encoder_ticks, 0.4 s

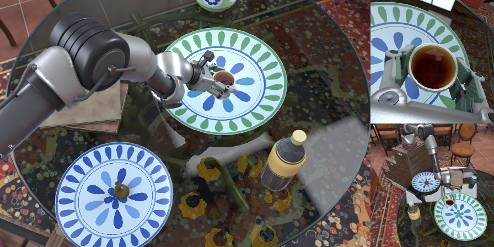R joints 22 76 81 -136 28 -22, 1007 -412 156, 50 -55 -67, -74 -67 0, 71. Camera 327 -534 1104, 46 17 -87, 34 -94 -1
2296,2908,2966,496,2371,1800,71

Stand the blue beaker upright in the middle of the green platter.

2278,2963,2865,525,2336,1746,63
